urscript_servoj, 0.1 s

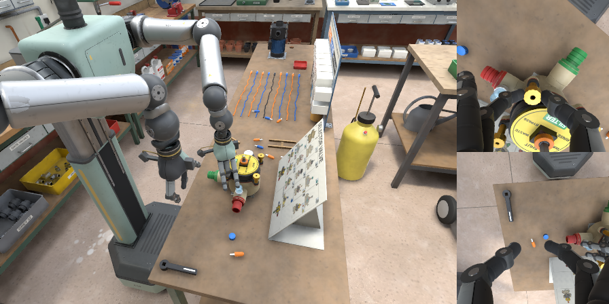R joints 126 54 -127 121 -73 13 62, 452 -297 293, 0 0 -100, 0 100 0, 32, tips 0 -26 145, 23 102 129, 0 24 146, -23 102 129. L joints 95 -4 -117 78 -63 10 110, 521 -59 154, 1 -1 -100, -46 89 -1, 19, tips 0 19 144, 23 -86 142, 0 -18 146, -23 -87 141. Torso joints 826. Base. Camera 723 -735 857, -20 73 -65, 97 23 -5
servoj([2.1907, 0.9458, -2.2253, 2.1173, -1.2748, 0.2236, 1.0855]) # right
rq_move(190) # right
set_thumb([0.000, -0.026, 0.145]) # right
set_index([0.023, 0.102, 0.129]) # right
set_middle([0.000, 0.024, 0.146]) # right
set_ring([-0.023, 0.102, 0.129]) # right
servoj([1.6654, -0.0624, -2.0449, 1.3580, -1.1078, 0.1825, 1.9252]) # left
rq_move(216) # left
set_thumb([0.000, 0.019, 0.144]) # left
set_index([0.023, -0.086, 0.142]) # left
set_middle([0.000, -0.018, 0.146]) # left
set_ring([-0.023, -0.087, 0.141]) # left
set_torso([0.826])
set_base([0.000, 0.000, 0.0000])

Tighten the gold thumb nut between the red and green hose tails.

servoj([2.1899, 0.9447, -2.2253, 2.1158, -1.2745, 0.2240, 1.0850]) # right
rq_move(189) # right
set_thumb([0.000, -0.025, 0.145]) # right
servoj([1.6669, -0.0649, -2.0482, 1.3532, -1.1063, 0.1878, 1.9083]) # left
rq_move(248) # left
set_thumb([0.000, -0.005, 0.132]) # left
set_index([0.023, -0.089, 0.140]) # left
set_middle([0.000, 0.019, 0.125]) # left
set_ring([-0.023, -0.089, 0.141]) # left
set_base([0.000, 0.000, -0.0001])
